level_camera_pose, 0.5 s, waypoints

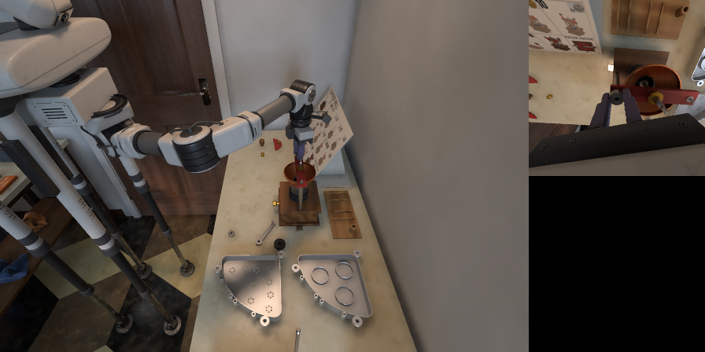R 92 556 729, -1 100 0, 28 0 -96, 22. Base. Camera 786, -3 67 74, 100 5 0
R523639432499600500528500404022 B500500500

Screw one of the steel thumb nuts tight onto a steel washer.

R523639432499600500421499439000
